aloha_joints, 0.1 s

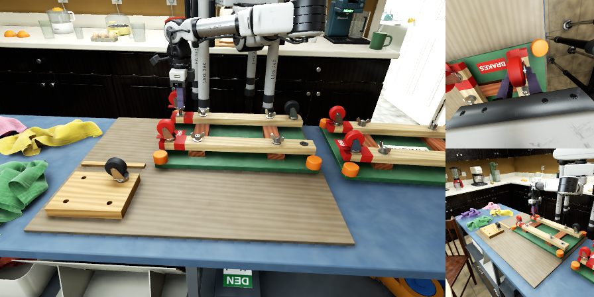R joints -10 106 87 140 79 79 -25, 390 -274 911, 0 -2 -100, -97 25 -1, 26. Torso joints 613. Base. Camera 1240 -329 1263, -82 19 -54, 22 98 2
[-0.180, 1.842, 1.524, 2.446, 1.372, 1.381, -0.437, 0.24, 0.613, 0.000, 0.000, 0.000]

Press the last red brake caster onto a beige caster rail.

[-0.177, 1.835, 1.543, 2.449, 1.392, 1.372, -0.442, 0.00, 0.613, 0.000, 0.000, 0.000]
